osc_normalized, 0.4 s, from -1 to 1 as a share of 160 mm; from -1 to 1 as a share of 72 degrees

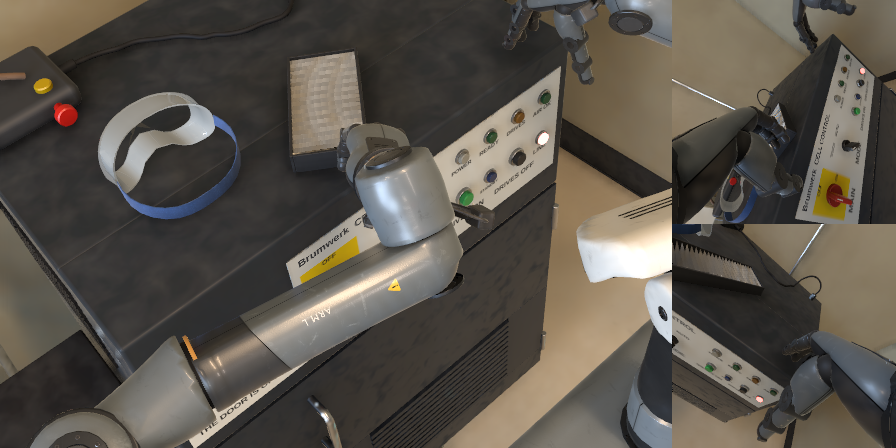R 486 -362 1011, 0 0 -100, 100 0 0, 96, tips 17 -13 122, 29 106 124, 6 107 125, -18 107 121. L 468 -42 1021, 39 9 -92, -72 64 -24, 51, tips 17 -12 124, 26 -79 125, 6 -79 125, -15 -79 121. Camera -74 325 1736, 56 -32 -76, -63 -77 -14

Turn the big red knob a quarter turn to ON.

[0.000, 0.000, 0.000, 0.000, 0.000, 0.000, -1.00, 0.000, 0.000, 0.000, 0.000, 0.000, 0.000, 0.000, 0.000, 0.000, 0.000, 0.000, 0.000, -0.023, -0.353, -0.219, 0.042, -0.241, -0.358, 0.37, 0.000, -0.044, -0.006, -0.001, 0.036, -0.006, 0.000, 0.027, -0.006, 0.000, 0.017, 0.001]
